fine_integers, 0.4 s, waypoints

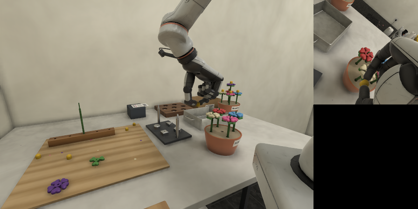R 351 -273 200, 1 1 -100, -69 -73 -1, 4, tips 25 48 154, 26 83 157, 9 63 92, -15 60 82, -31 59 74. Base. Camera 290 298 365, 37 -89 -27, -92 -38 -1
35103,-27342,20026,-29111,11586,-71,376,2469,4788,15442,2615,8259,15682,919,6329,9170,-1460,5964,8173,-3103,5899,7427,0,0,0

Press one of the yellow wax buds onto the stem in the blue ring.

23848,-32558,20127,-29224,11548,1,37,2517,5127,15324,2662,7938,15554,922,6332,9162,-1484,5996,8139,-3013,5831,7460,-15,9,0
